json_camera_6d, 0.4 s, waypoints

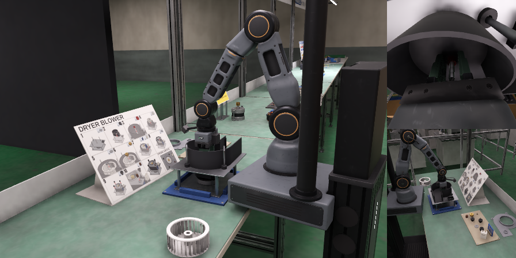R 51 104 1277, 3 97 26, 44 -25 86, 28. Base. Camera 550, -3 -96 -26
{"arm": {"position": [0.051, 0.104, 1.277], "rotation": [-0.897, -0.086, 0.434, 0.441, -0.246, 0.863], "gripper": 0.028}, "base": [0.000, 0.000, 0.000]}

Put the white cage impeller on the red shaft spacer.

{"arm": {"position": [0.048, 0.021, 1.249], "rotation": [-0.905, -0.082, 0.418, 0.425, -0.248, 0.871], "gripper": 0.028}, "base": [0.000, 0.000, 0.000]}
